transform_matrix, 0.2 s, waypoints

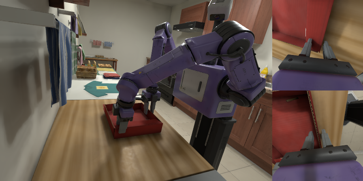R 351 -42 46, -1 -1 -100, -100 -4 1, 29. L 548 102 56, 2 -26 -97, -4 97 -26, 40. Base. Camera 690 623 393, -33 -90 -30, -94 31 11
right matrix: 0.041 -0.999 -0.011 0.351 -0.999 -0.040 -0.008 -0.042 0.007 0.011 -1.000 0.046; gripper: 0.029
left matrix: -0.999 -0.036 0.016 0.548 -0.039 0.966 -0.257 0.102 -0.006 -0.257 -0.966 0.056; gripper: 0.040
base: 0.000 0.000 0.000

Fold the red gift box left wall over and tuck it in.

right matrix: 0.041 -0.999 -0.009 0.352 -0.999 -0.041 -0.006 -0.042 0.006 0.009 -1.000 0.024
left matrix: -0.999 -0.033 0.010 0.547 -0.034 0.969 -0.245 0.104 -0.001 -0.245 -0.970 0.051; gripper: 0.039
